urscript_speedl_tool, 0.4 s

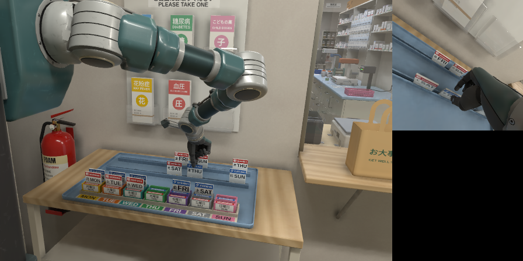R 10 445 1073, 0 100 2, 31 -2 95, 5, tips 15 32 124, 16 61 126, 6 44 74, -10 41 66, -22 39 59. Base. Camera 527, 1 28 96, 100 -3 0

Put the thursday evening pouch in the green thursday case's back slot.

speedl(in_tool([-0.002, 0.000, 0.012, 0.00, 0.00, 0.00]), a=5)
rq_move(255)
set_thumb([0.000, 0.015, 0.000])
set_index([0.003, -0.023, -0.002])
set_middle([0.000, 0.000, 0.000])
set_ring([0.000, 0.000, 0.000])
set_little([0.000, 0.000, 0.000])
set_base([0.000, 0.000, 0.000])
